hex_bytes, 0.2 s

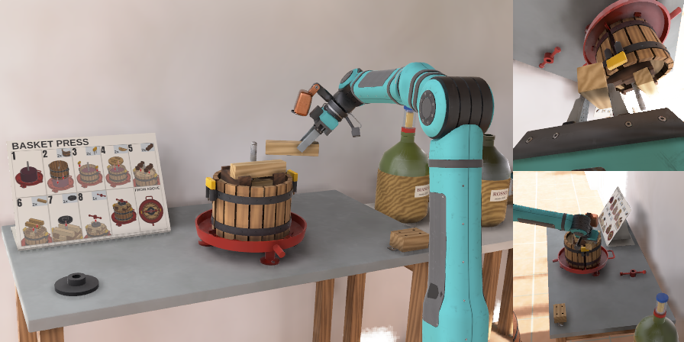R 142 391 1782, -65 76 2, -3 0 -100, 33. Base. Camera 660, 1 26 97, 100 -4 0

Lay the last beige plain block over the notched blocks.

6758B79207017F86B1C96800800800
